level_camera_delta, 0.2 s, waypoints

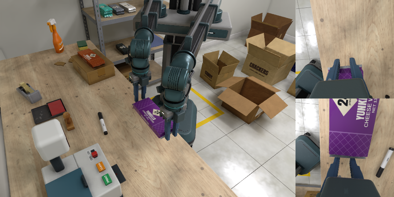R -29 568 662, -3 100 4, -85 0 -53, 22. L 89 568 463, 3 100 -4, -84 0 -54, 22. Camera 692, 1 65 76, 100 -1 0

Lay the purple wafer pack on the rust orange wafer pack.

R502481496499500499499 L495481505501500501500
